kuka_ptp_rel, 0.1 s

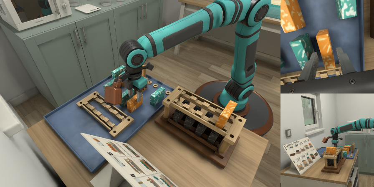R joints 21 18 85 0 77 -24, 787 -281 883, 0 0 -100, -6 100 0, 42. Camera 1153 128 1436, -50 -51 -70, -71 71 -1

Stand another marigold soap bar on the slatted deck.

PTP_REL {A1 0.01, A2 0.05, A3 0.43, A4 0.00, A5 -0.49, A6 -0.01}
